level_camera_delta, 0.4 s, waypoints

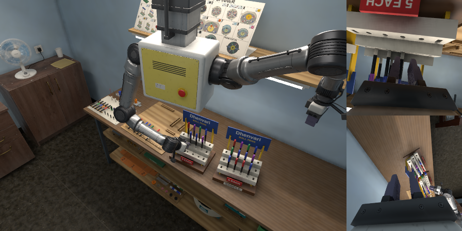R 602 638 740, 0 100 0, -74 0 -67, 24. L 71 1029 975, 56 59 58, -72 0 69, 21. Base. Camera 1171, -1 63 78, 100 1 0

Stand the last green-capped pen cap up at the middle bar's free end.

R500500500 L400493543461499536500
